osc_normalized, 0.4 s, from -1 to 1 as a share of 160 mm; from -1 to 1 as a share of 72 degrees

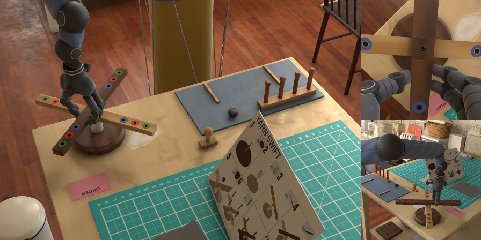R 853 -461 1043, -1 3 -100, 50 86 2, 30, tips 0 -26 175, 15 26 178, -15 26 177. Base. Camera 2104 -316 2163, -72 9 -69, 15 99 -2

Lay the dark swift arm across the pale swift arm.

[-0.002, 0.001, -0.013, 0.000, 0.000, 0.000, 0.80, 0.000, 0.000, 0.000, 0.000, 0.000, 0.000, 0.000, 0.000, 0.000, 0.000, 0.000, 0.000]
